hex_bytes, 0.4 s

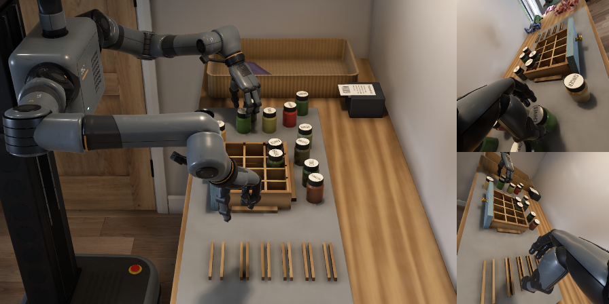R 5 850 1078, 1 100 -1, 67 0 74, 49, tips 17 14 124, 27 79 125, 6 79 125, -13 40 67. L 30 939 1689, 0 100 0, -62 0 79, 51, tips 17 -13 124, 27 -80 125, 6 -81 125, -13 -40 67. Camera 1034, -1 55 84, 100 2 0

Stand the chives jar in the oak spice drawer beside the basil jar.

8008008008008008007DF8008008008008008008008008008008008007FC7FD88980B7EA801756800800800800800800800800800800800800
